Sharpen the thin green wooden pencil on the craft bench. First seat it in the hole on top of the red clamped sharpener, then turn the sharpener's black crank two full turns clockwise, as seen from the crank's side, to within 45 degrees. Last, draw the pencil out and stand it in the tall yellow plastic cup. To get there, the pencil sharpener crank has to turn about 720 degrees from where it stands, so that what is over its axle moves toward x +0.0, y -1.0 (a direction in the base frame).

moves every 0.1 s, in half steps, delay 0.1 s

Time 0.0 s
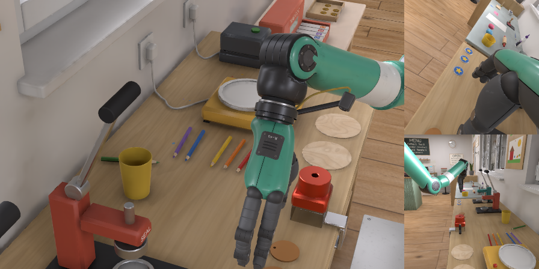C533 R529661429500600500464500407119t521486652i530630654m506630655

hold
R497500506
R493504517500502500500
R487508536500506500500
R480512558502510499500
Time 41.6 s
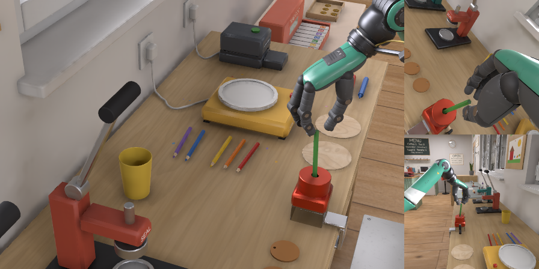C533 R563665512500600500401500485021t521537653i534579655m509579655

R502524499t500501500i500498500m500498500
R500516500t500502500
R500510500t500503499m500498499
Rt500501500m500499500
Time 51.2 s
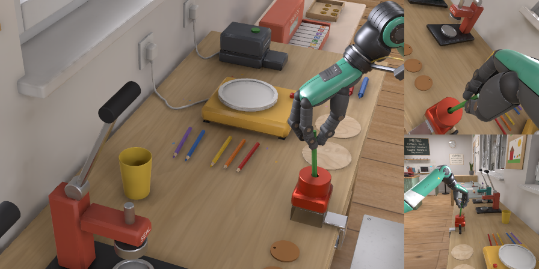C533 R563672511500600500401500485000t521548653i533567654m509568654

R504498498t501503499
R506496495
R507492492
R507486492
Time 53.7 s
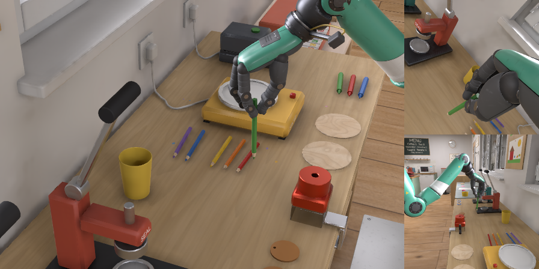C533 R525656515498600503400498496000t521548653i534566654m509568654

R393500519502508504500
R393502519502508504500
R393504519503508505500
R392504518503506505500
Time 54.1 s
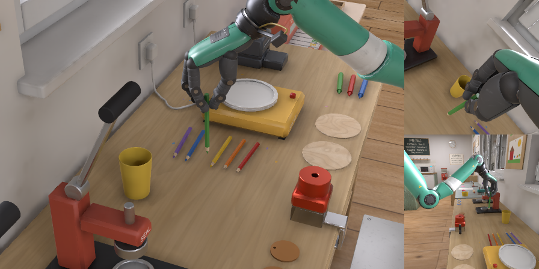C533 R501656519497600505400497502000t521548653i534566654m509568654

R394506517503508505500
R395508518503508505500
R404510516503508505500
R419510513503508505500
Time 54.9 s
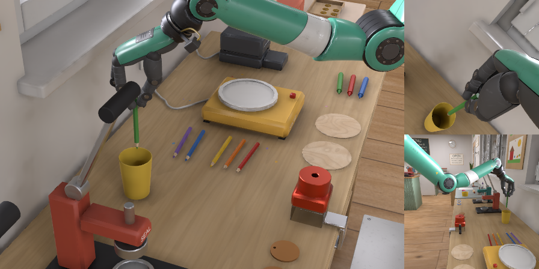C533 R470659525495600508401494510000t521548653i534566654m509568654

hold
hold
R500506500
R500516500
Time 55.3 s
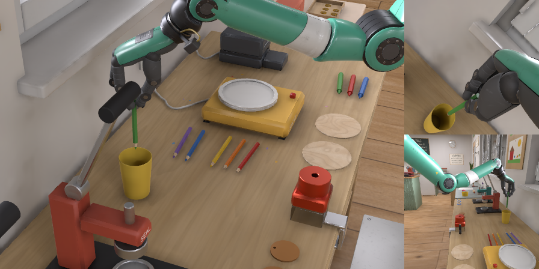C533 R469659525494600508401493510000t521548653i534566654m509568654

R500532500
R499546498
R499558498
R500564500
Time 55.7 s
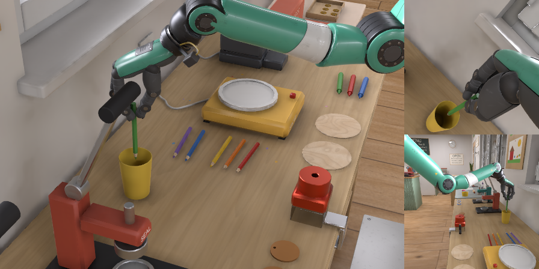C533 R469668525494600508401493510000t521548653i534566654m509568654

R500566500
R500564500
R501556497t501504499
R501546497
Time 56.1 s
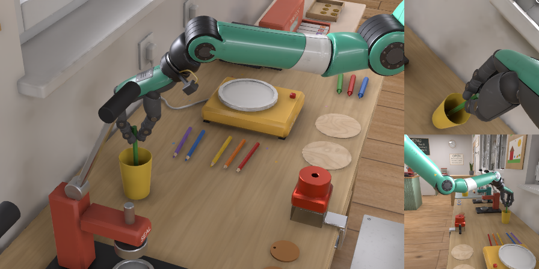C533 R469684524494600508401494510000t521549653i534566654m509568654

R500534500
R500524500
R500514500
R500506500
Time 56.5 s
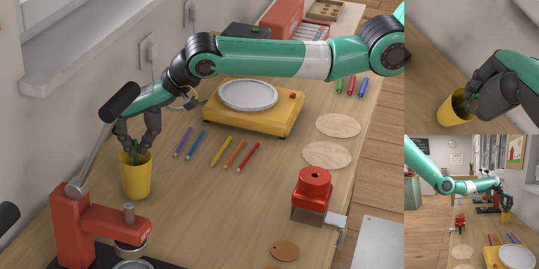C533 R469689524494600508401493510000t522549653i534566654m509568654

hold
hold
R500500500t501502500i500499500m500499500
Rt501500500i500499500m500499500
Rt500499500i500501500m500501500
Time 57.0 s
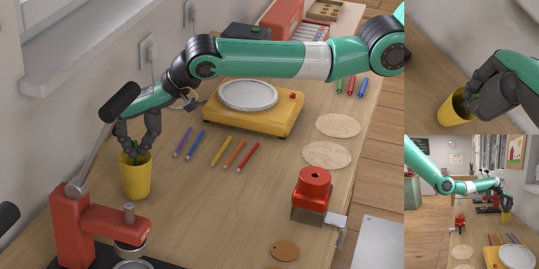C533 R469690524494600508401493510000t522548653i534567654m509568654

Rt500498500i500502500m500502500
Rt500498500i500503500m500503500
Rt500497500i500503500m500504500
Rt500492500i500509500m500508500
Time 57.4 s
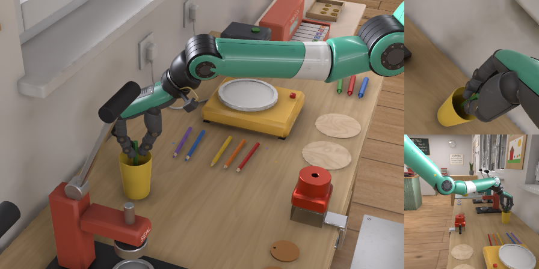C533 R469690524494600508401493510003t522546653i534569655m509570654

hold
hold
hold
Rt500499500i500501500
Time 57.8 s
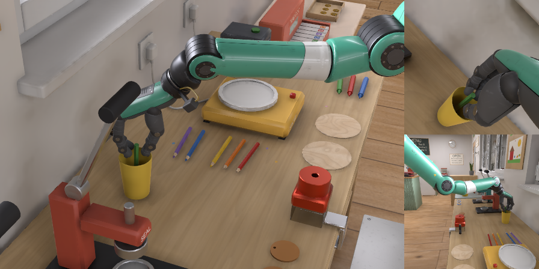C533 R469690524494600508401493510018t522539653i534577655m509577654

hold
R500496500t500494500i500506500m500506500
R500490500t500489500i500511500m500511500
R500482500t500485500i500514500m500514500
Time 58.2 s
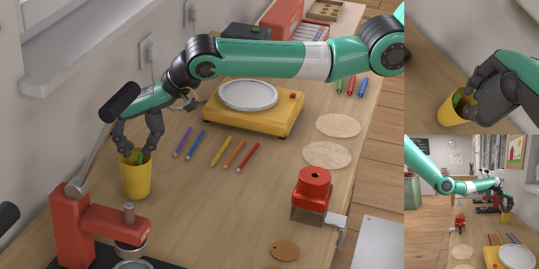C533 R469689524494600508401493510025t522536653i534581655m509581654

R500470500
R504458500t500494500
R513448503
R526444502
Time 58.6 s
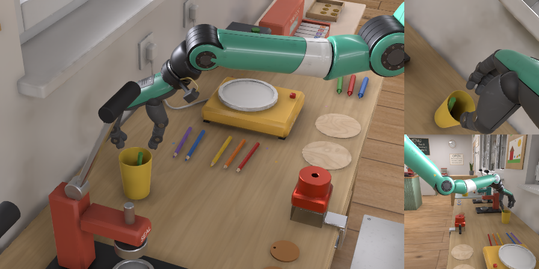C533 R469683524494600508401493510049t522523653i534593655m509593654

R538440503
R544442502
R544448502501502497500
R535460502
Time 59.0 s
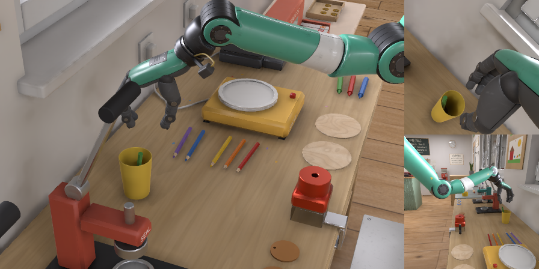C533 R478669525493599507401493510050t521522653i534593655m509593654

R523472501
R514486502
hold
R500500500
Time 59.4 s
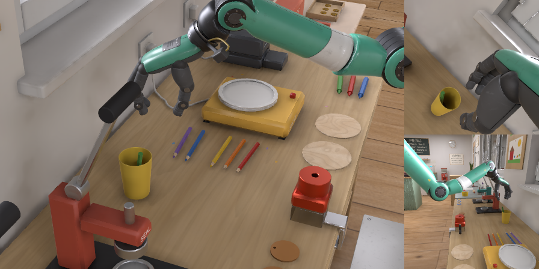C533 R483664525494600508401493511050t521522653i534593655m509593654

hold
hold
hold
hold
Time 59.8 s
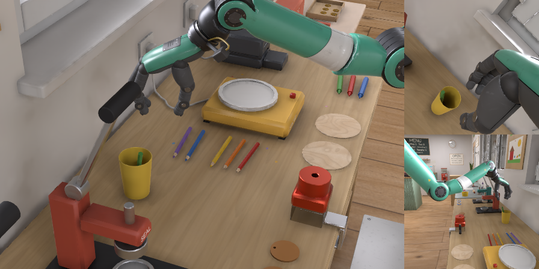C533 R483664525495600508401494511050t521522653i534593655m509593654

hold
hold
hold
hold
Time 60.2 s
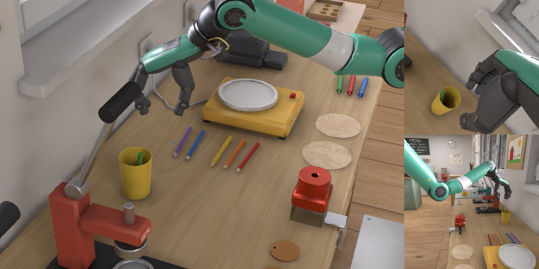C533 R483664525495600508401494511050t521522653i534593655m509593654

hold
hold
hold
hold
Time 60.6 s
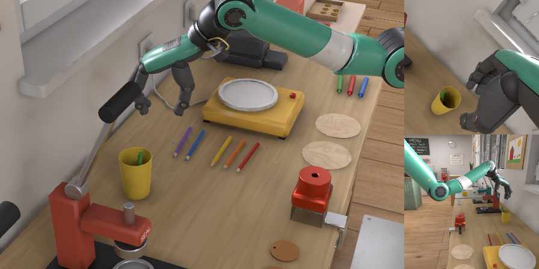C533 R483664525495600508401494511050t521522653i534593655m509593654

done
